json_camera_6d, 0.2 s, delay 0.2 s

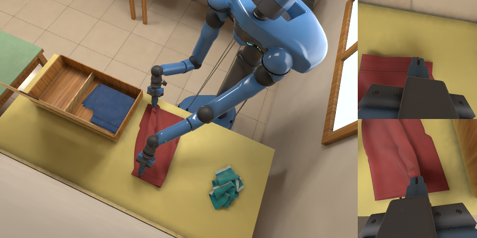R -160 -91 1467, -12 89 44, -90 -28 33, 4. L -220 307 1295, -38 83 41, -89 -45 10, 3. Base. Camera 1403, 9 -38 -92
{"right": {"position": [-0.160, -0.091, 1.467], "rotation": [-0.415, 0.354, -0.838, -0.902, -0.283, 0.328], "gripper": 0.004}, "left": {"position": [-0.220, 0.307, 1.295], "rotation": [-0.266, 0.328, -0.906, -0.887, -0.452, 0.097], "gripper": 0.003}, "base": [0.000, 0.000, 0.000]}

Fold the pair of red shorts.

{"right": {"position": [-0.163, -0.076, 1.502], "rotation": [-0.416, 0.355, -0.837, -0.901, -0.283, 0.328], "gripper": 0.000}, "left": {"position": [-0.225, 0.322, 1.330], "rotation": [-0.266, 0.327, -0.907, -0.887, -0.451, 0.097], "gripper": 0.000}, "base": [0.000, 0.000, 0.000]}
